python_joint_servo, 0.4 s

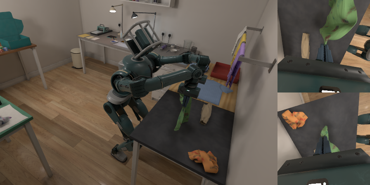R joints 124 36 -101 87 -67 103 140, 472 -197 1020, 1 -7 -100, -100 0 -1, 2. L joints 109 8 -79 69 106 -104 -24, 474 -17 1021, -1 -9 -100, -100 1 1, 3. Torso joints 248. Base. Camera 579 -985 1592, -38 73 -57, 86 50 6
right.servo_j([2.157, 0.635, -1.768, 1.519, -1.161, 1.801, 2.444])
right.gripper.move(0.002)
left.servo_j([1.906, 0.134, -1.386, 1.211, 1.857, -1.819, -0.416])
left.gripper.move(0.003)
torso.move(0.248)
base.move(0.000, 0.000, 0.000)

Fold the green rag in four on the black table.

right.servo_j([2.163, 0.636, -1.770, 1.520, -1.153, 1.802, 2.448])
right.gripper.move(0.001)
left.servo_j([1.907, 0.140, -1.383, 1.219, 1.860, -1.822, -0.411])
left.gripper.move(0.004)
